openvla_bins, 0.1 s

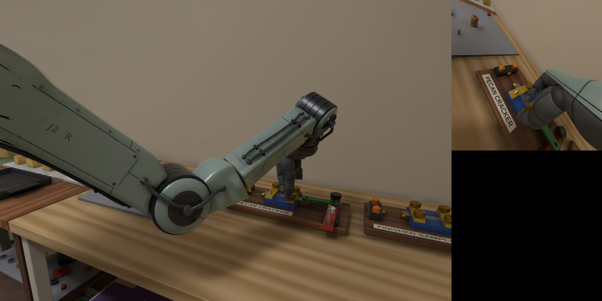R 167 113 754, 0 97 24, -5 -24 97, 15, tips 20 32 149, 20 80 150, 8 52 89, -13 48 80. Base. Camera 362, 0 -97 -24

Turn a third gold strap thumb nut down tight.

132 129 125 128 128 128 33 128 128 128 128 128 128 128 128 128 128 128 128 128 128 128
